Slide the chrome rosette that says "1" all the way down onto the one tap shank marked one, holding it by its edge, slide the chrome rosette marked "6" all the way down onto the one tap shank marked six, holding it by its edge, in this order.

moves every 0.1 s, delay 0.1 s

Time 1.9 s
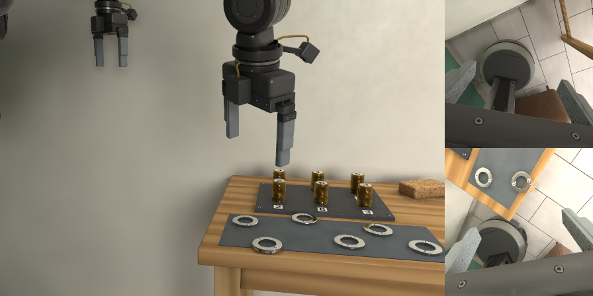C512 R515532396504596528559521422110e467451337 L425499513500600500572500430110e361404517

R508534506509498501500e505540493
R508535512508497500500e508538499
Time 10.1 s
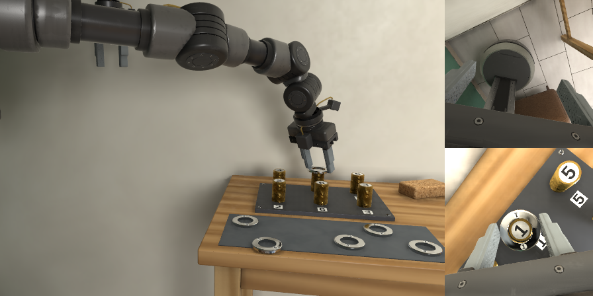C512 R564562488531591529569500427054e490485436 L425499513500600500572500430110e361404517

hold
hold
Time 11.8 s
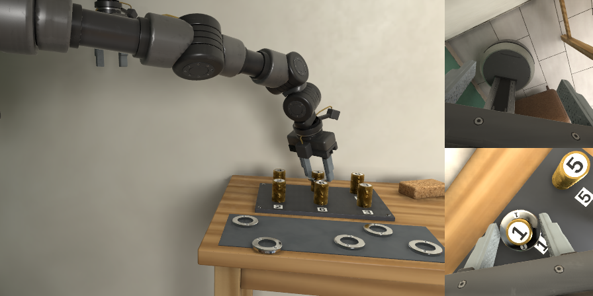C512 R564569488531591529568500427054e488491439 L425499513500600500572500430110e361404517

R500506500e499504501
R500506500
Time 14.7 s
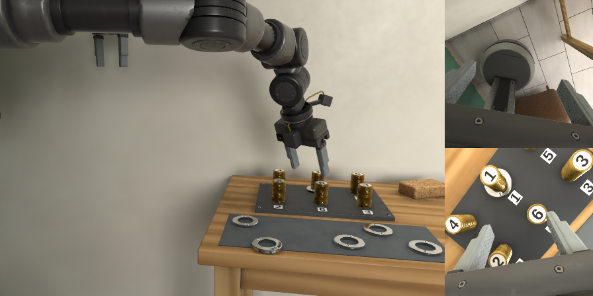C512 R550558462530592527568499427072e497479391 L425499513500600500572500430110e361404517

R468507444497500504500e491499445
R468508443497500504500e488499446
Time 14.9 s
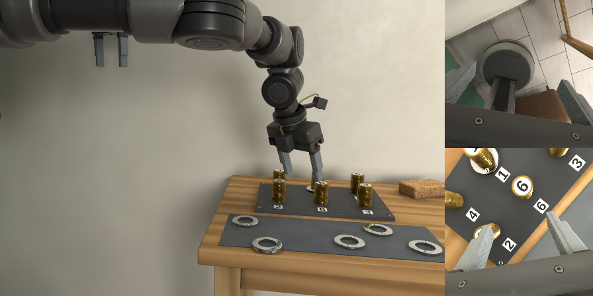C512 R544559452528593525568499427072e495479381 L425499513500600500572500430110e361404517

R468509444497500504500e485499448
R468509444497500504500
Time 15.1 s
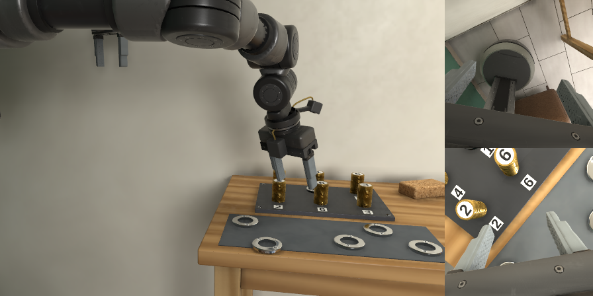C512 R539560442526594523568499427072e493479371 L425499513500600500572500430110e361404517

R468508444497500504500
R469507445497500505500
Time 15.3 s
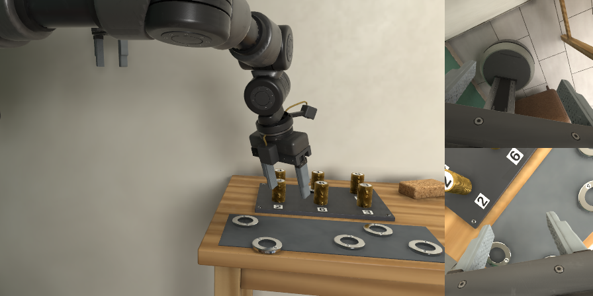C512 R533562431524595522568499427072e489480362 L425499513500600500572500430110e361404517

R470507446497500505500
R475506455
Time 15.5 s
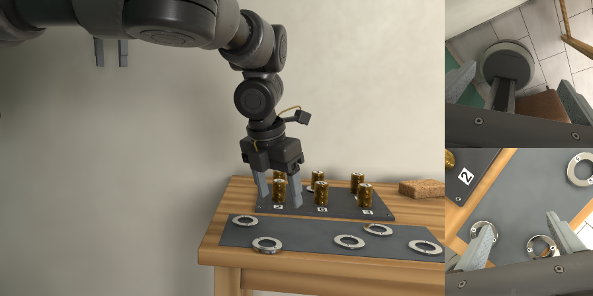C512 R528562424522595520568500427072e487480357 L425499513500600500572500430110e361404517

R480505466498500502500
R488503481
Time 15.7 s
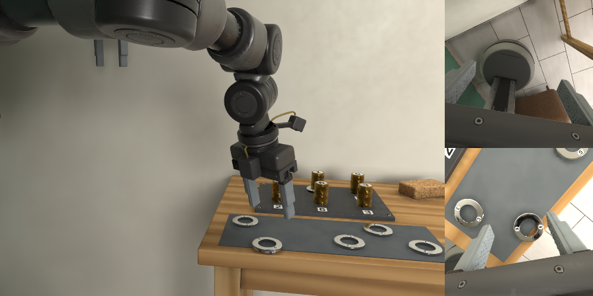C512 R523564413520596519568500427072e481480347 L425499512500600500572500430110e361404517

hold
hold
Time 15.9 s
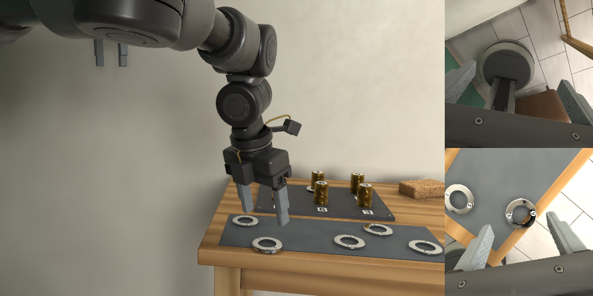C512 R520564409520596518568500427072e480481346 L425499512500600500572500430110e361404517

hold
hold
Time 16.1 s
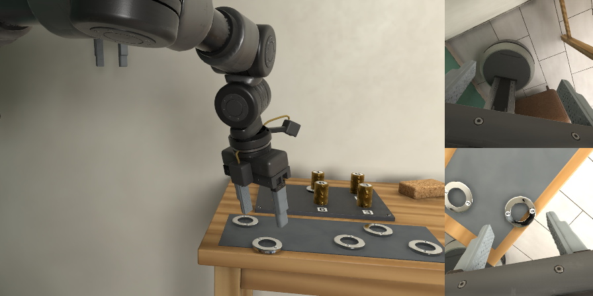C512 R521564409519596518568500427072e480481346 L425499513500600500572500430110e361404517

R503509502
R506519505
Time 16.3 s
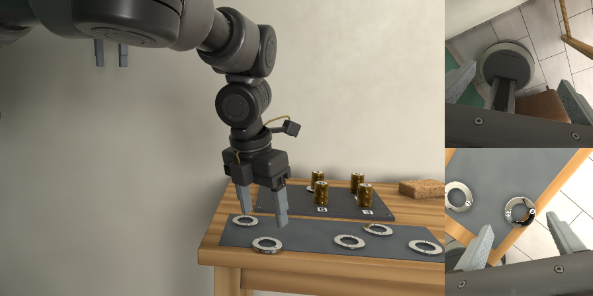C512 R521565409519596518568500427072e480481346 L425499513500600500572500430110e361404517

R508529507
R507531506
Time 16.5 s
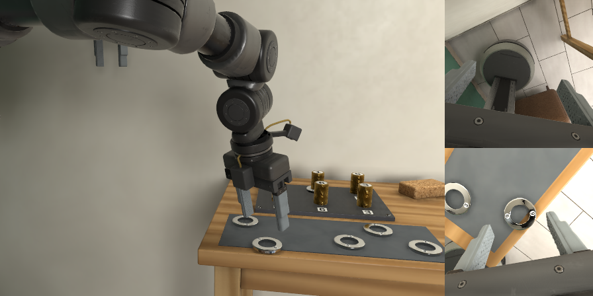C512 R522569410519597518568500427072e482482349 L425499513500600500572500430110e361404517

R505525504500500500500
R502516501
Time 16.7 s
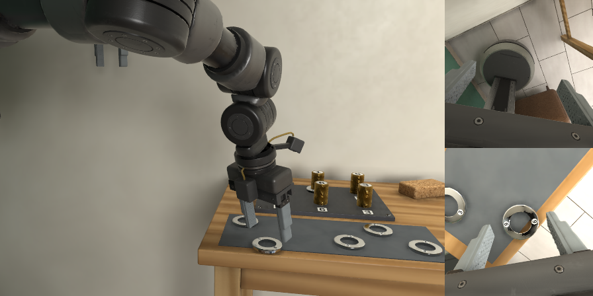C512 R523575412519597518568500427072e483483351 L426499513500600500572500430110e361404517

R500507500
hold
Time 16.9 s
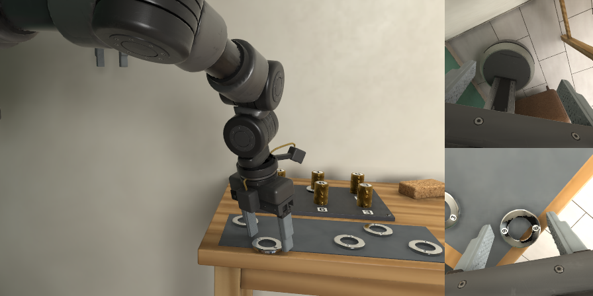C512 R524578412519597518568500427072e483484352 L425499513500600500572500430110e361404517

hold
R500500501500500500471
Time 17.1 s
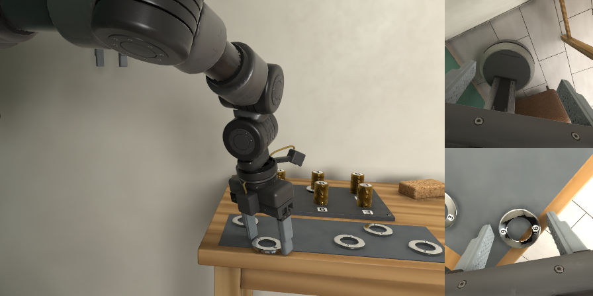C512 R523578412519597518568500427072e483484352 L425499513500600500572500430110e361404517

hold
hold
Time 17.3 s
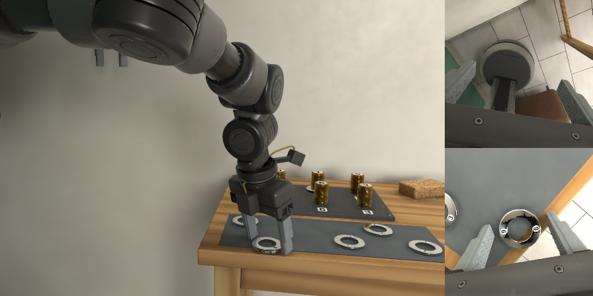C512 R524578412519597518568500427070e484484352 L425499513500600500572500430110e361404517

hold
hold
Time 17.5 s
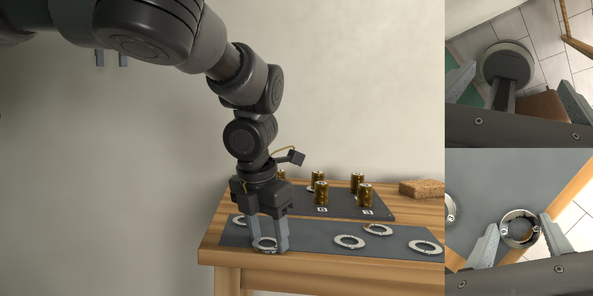C512 R524578412519597518568500427054e484484352 L425499513500600500572500430110e361404517

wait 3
R500487500
R502475502
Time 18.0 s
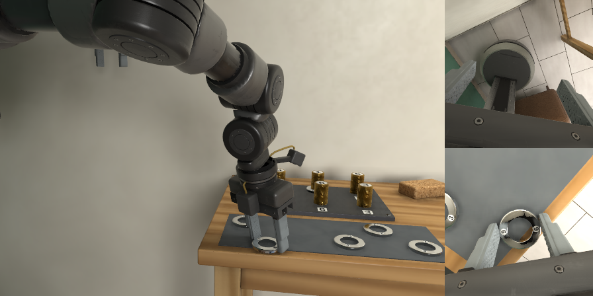C512 R523578412519597518568500427054e483484351 L425499513500600500572500430110e361404517

R510466515
R518468529e515489525 Le500500499
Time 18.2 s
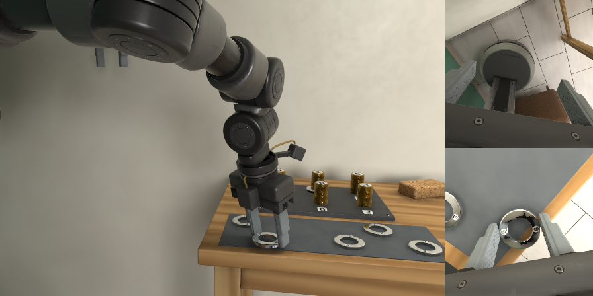C512 R524572412519597518568500427054e483482351 L425499513500600500572500430110e361404517

R526472542
R531477548
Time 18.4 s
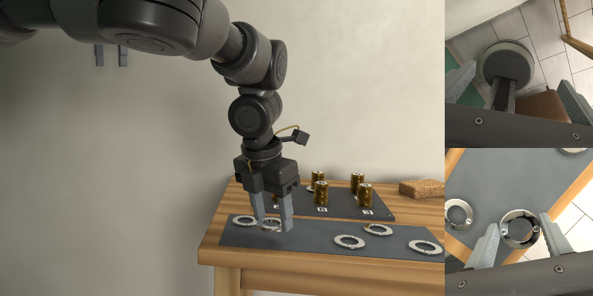C512 R528567418519597518568500427054e487480358 L425499512500600500572500430110e361404516

R532482550
R533485550
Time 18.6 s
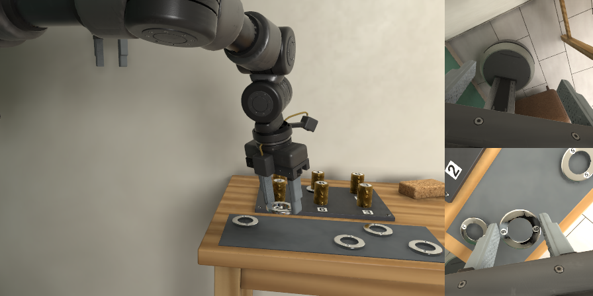C512 R534563428518597518568500427054e491479368 L425499513500600500572500430110e361404516

R533488550
R533491551
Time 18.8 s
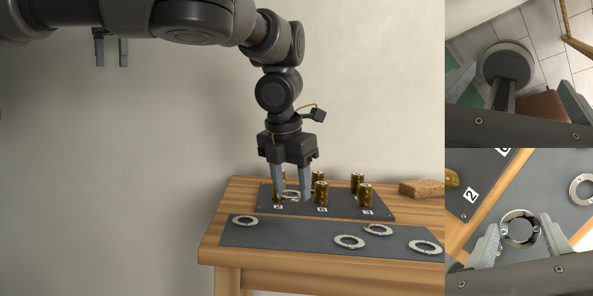C512 R540560437518597518568501427054e495478379 L425499513500600500572500430110e361404516

R533495551e510496566
R532498549e506498569
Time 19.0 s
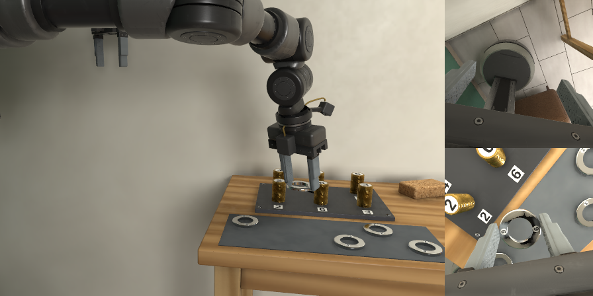C512 R546559446518597518568501427054e497478392 L425499512500600500572500430110e361404516

R527499541e501499562
R519499530
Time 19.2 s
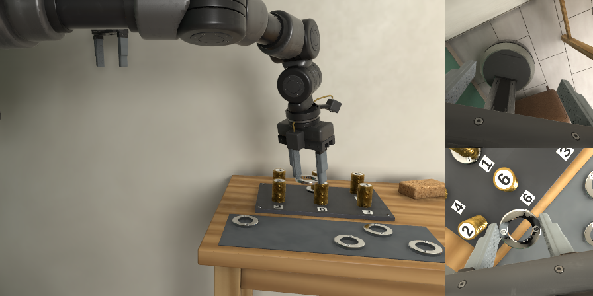C512 R552558456518597518568501427054e497477404 L425499513500600500572500430110e361403517

R511500516
hold
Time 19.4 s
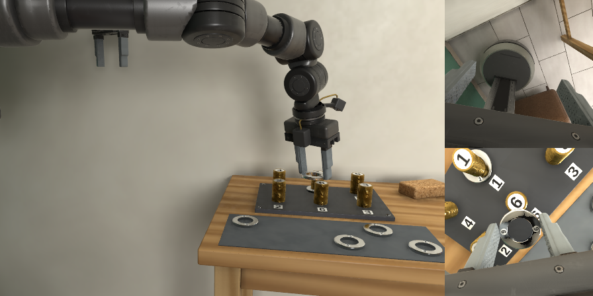C512 R555558461518597518568500427054e497478411 L425500513500600500572500430110e361404516

hold
hold
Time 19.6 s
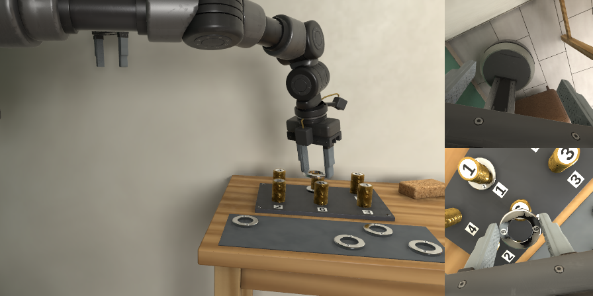C512 R556558462519597518568500427054e497478411 L425499513500600500572500430110e361404516

hold
R505503504
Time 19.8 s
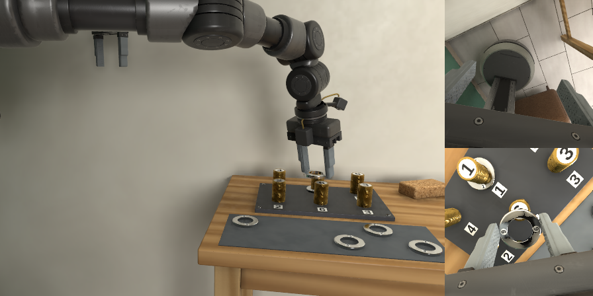C512 R556558461519597518568500427054e497478411 L425499512500600500572500430110e361404516

R510507507
R512510508
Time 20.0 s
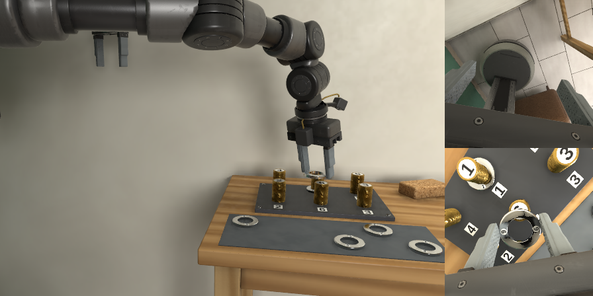C512 R557559462519597518568500427054e496479415 L425499513500600500572500430110e361404516

R510511507
R507507504
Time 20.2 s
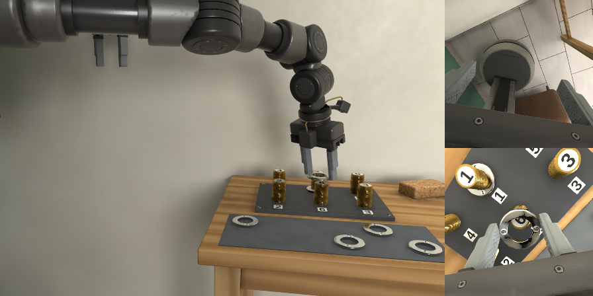C512 R559561464518597518568500427054e495481421 L425499513500600500572500430110e361404516

hold
hold
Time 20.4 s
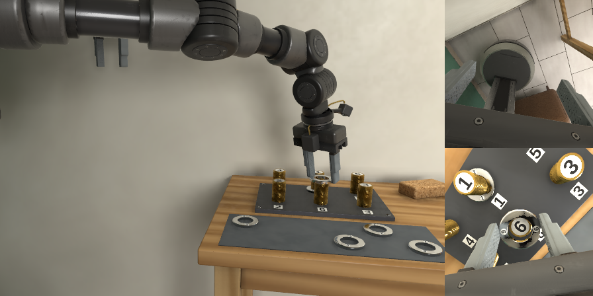C512 R560563465519597518568500427054e495482423 L425499513500600500572500430110e361404516

R499499500
hold
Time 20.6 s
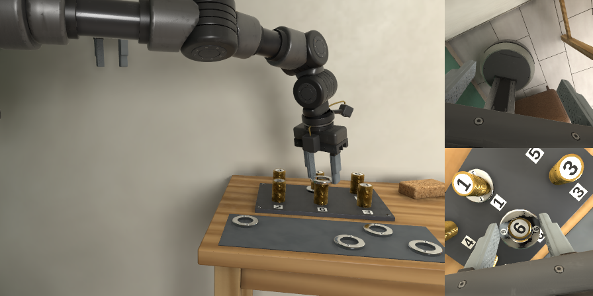C512 R560563464519597518568500427054e495482423 L425499513500600500572500430110e361404516

R499500501
R500502500
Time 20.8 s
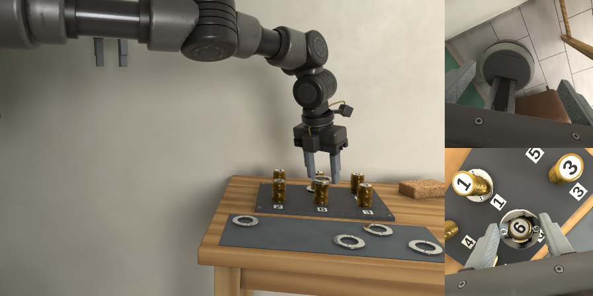C512 R560563464519597518568500427054e495482423 L425499513500600500572500430110e361404516

R499503500
R500504500
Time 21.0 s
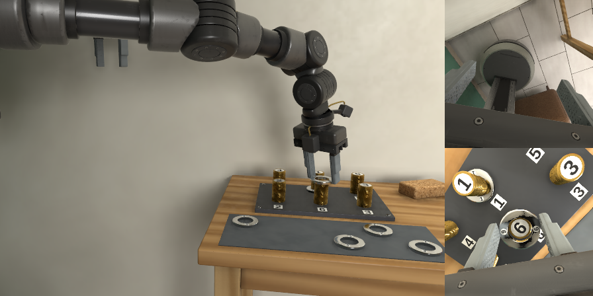C512 R560563464519597518568500427054e495482423 L425499513500600500572500430110e361404516

R500504500
R500505500
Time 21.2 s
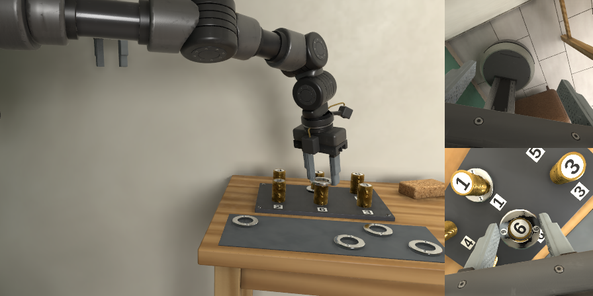C512 R560564465519597518568500427054e494483423 L425499513500600500572500430110e361404516

R500506500
R500506500
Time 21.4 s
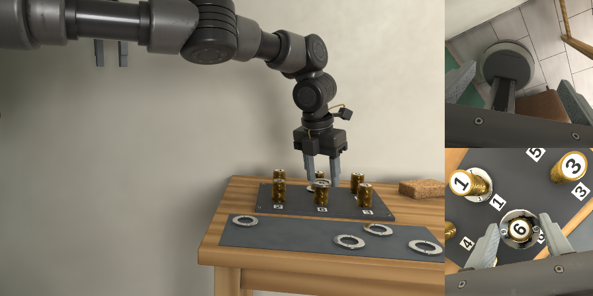C512 R560565465519597518568500427054e494484423 L425499513500600500572500430110e361404516

R499507500
R499506500
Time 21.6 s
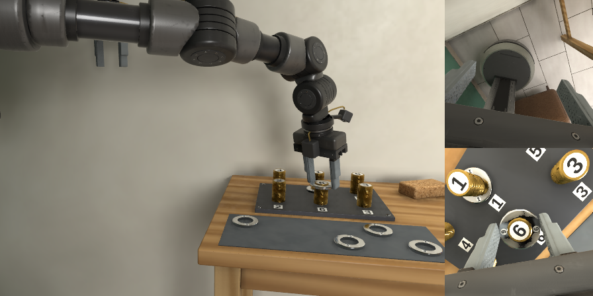C512 R560566465519597518568500427054e494485424 L425499513500600500572500430110e361404516

R499506500
R500505500
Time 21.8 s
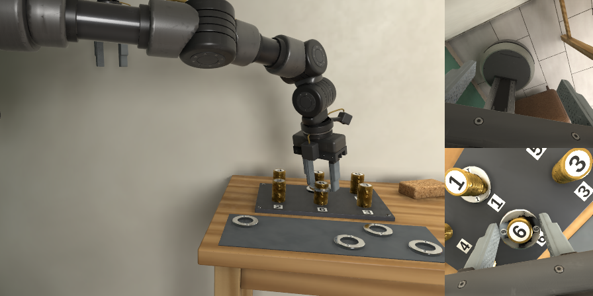C512 R560568465519597518568500427054e494485424 L425499513500600500572500430110e361404516

R500506500
R500506500
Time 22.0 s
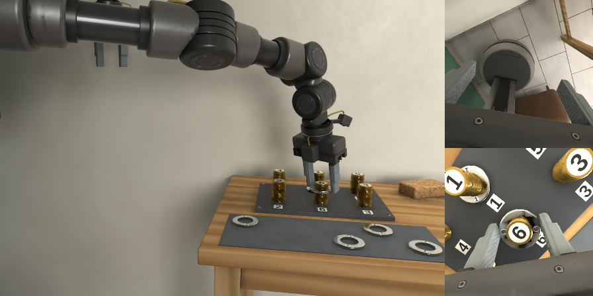C512 R560569465519597518568500427054e494486424 L425499513500600500572500430110e361404516

R500506500
R500506500
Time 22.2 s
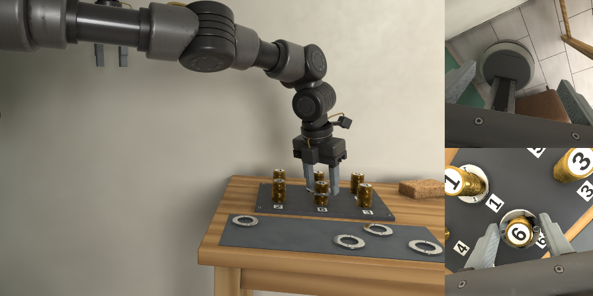C512 R560570465519597518568500427054e494487425 L425499513500600500572500430110e361404516

R499506500
R499506500
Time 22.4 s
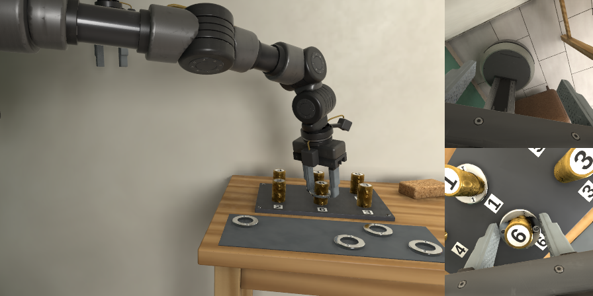C512 R560571465519597518568500427054e493488425 L425499513500600500572500430110e361404516

R500506500
R500506500
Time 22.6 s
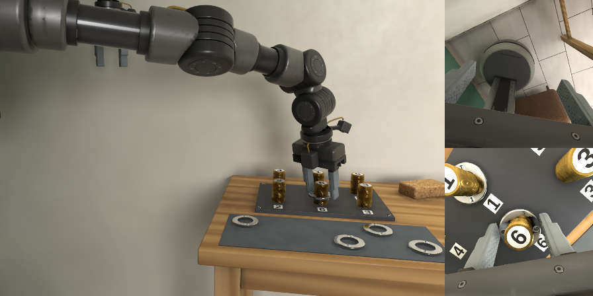C512 R560572465519597518568500427054e493488425 L425499513500600500572500430110e361404516

R500506500
R499506500
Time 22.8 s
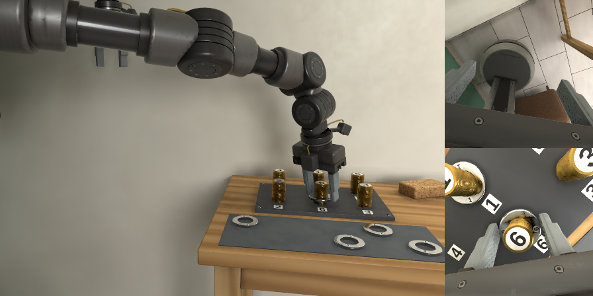C512 R560574465519597518568500427054e493490426 L425499513500600500572500430110e361404516

R500506500
R500506500
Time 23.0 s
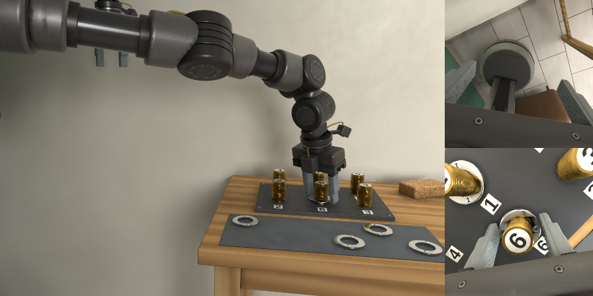C512 R560575465519597518568500427054e493490426 L425499513500600500572500430110e361404516

R500505500
hold
